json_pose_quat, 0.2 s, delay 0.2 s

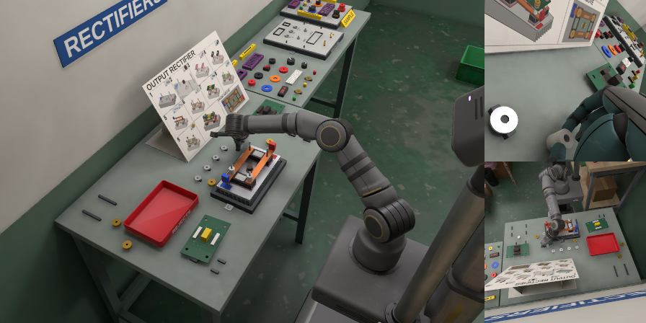R 611 -176 8, 0 0 -100, 27 -96 0, 6, tips 15 25 90, 15 50 91, 5 37 59. Base. Camera 65 777 1032, 35 -62 -71, -87 -49 0
{"arm": {"position": [0.611, -0.176, 0.008], "rotation": [0.001, 0.991, 0.134, 0.001], "gripper": 0.006, "thumb": [0.015, 0.025, 0.090], "index": [0.015, 0.050, 0.091], "middle": [0.005, 0.037, 0.059]}, "base": [0.000, 0.000, 0.000]}

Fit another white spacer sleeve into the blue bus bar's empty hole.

{"arm": {"position": [0.595, -0.165, 0.085], "rotation": [0.000, 0.990, 0.143, -0.001], "gripper": 0.000, "thumb": [0.015, 0.030, 0.088], "index": [0.016, 0.045, 0.089], "middle": [0.005, 0.037, 0.056]}}
